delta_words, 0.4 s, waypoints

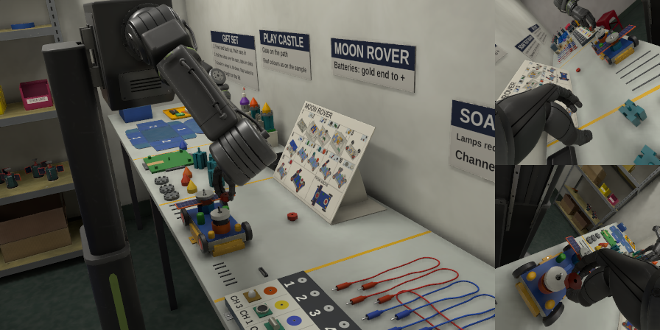R -102 502 1137, 1 100 0, -63 1 77, 23, tips 13 23 104, 21 60 105, 5 58 105, -9 36 47, -18 35 43. L -107 470 1607, 0 100 0, -53 0 85, 42, tips 12 -12 105, 20 -66 105, 5 -66 105, -9 -34 55, -18 -33 50. Base. Camera 1451, -3 35 94, 100 9 0

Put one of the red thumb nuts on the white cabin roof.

R left 24 down 4 ccw 5 close 15t502514496i498492498m500494498r500499501l500500500 L open 1t500500500i500500500m500500500r500500500l500500500 B500500500
